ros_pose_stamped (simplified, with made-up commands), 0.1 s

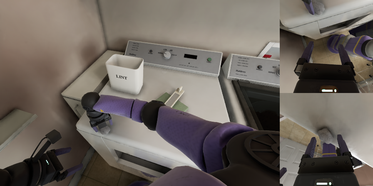R 384 -3 980, -1 0 -100, 3 -100 0, 58. L 284 118 1034, 22 -57 -79, -93 -37 0, 68. Camera 94 -36 1459, 60 -32 -73, -47 -88 0
right_pose: {position: {x: 0.3839, y: -0.0033, z: 0.9796}, orientation: {x: -1.000, y: -0.016, z: 0.004, w: 0.001}}
right_gripper: {position: 0.0580}
left_pose: {position: {x: 0.2838, y: 0.1180, z: 1.0337}, orientation: {x: 0.783, y: -0.532, z: 0.266, w: 0.182}}
left_gripper: {position: 0.0680}

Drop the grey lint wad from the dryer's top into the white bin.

right_pose: {position: {x: 0.3823, y: -0.0037, z: 0.9656}, orientation: {x: -1.000, y: -0.022, z: 0.000, w: 0.000}}
